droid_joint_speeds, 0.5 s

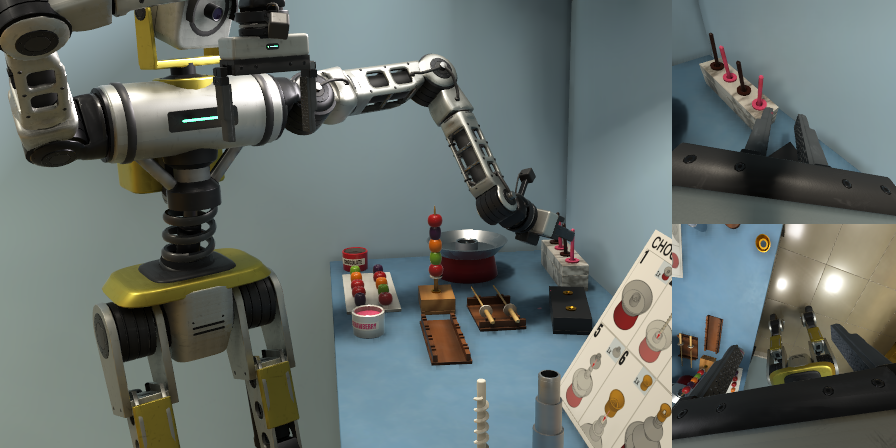R joints 124 15 -88 95 -56 97 -97, 342 0 458, 0 0 -100, 0 -100 0, 110. L joints 35 98 -87 99 18 -72 141, 207 719 149, -3 90 -44, 100 4 0, 28. Torso joints 460. Base. Camera 1277 -470 586, -83 50 -25, 53 85 -5

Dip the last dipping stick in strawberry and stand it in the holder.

done
